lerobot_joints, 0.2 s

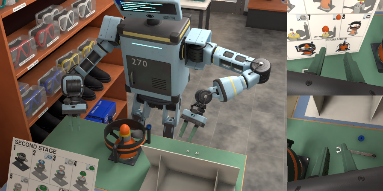R joints 50 31 -34 102 -138 81 13, 563 -188 200, 53 27 -81, 44 -90 -1, 24. L joints 87 84 -99 134 40 -46 -124, 410 327 200, 65 -17 -74, -25 -97 1, 38. Torso joints 513. Base. Camera 1612 645 1259, -76 -34 -56, -40 92 -1
{"right_j1.pos": 49.8, "right_j2.pos": 30.8, "right_j3.pos": -34.2, "right_j4.pos": 101.5, "right_j5.pos": -137.5, "right_j6.pos": 81.2, "right_j7.pos": 12.5, "right_grip.pos": 22, "left_j1.pos": 87.3, "left_j2.pos": 84.1, "left_j3.pos": -99.2, "left_j4.pos": 134.4, "left_j5.pos": 40.2, "left_j6.pos": -46.2, "left_j7.pos": -124.3, "left_grip.pos": 35, "t1.pos": 512.6, "forward.pos": 0.0, "left.pos": 0.0, "turn_left.pos": 0.0}

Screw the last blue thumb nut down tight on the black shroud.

{"right_j1.pos": 49.7, "right_j2.pos": 30.9, "right_j3.pos": -34.1, "right_j4.pos": 101.6, "right_j5.pos": -137.4, "right_j6.pos": 81.2, "right_j7.pos": 12.5, "right_grip.pos": 22, "left_j1.pos": 87.3, "left_j2.pos": 83.9, "left_j3.pos": -99.2, "left_j4.pos": 134.5, "left_j5.pos": 40.1, "left_j6.pos": -46.4, "left_j7.pos": -124.2, "left_grip.pos": 35, "t1.pos": 512.6, "forward.pos": 4.4, "left.pos": 6.1, "turn_left.pos": 4.6}
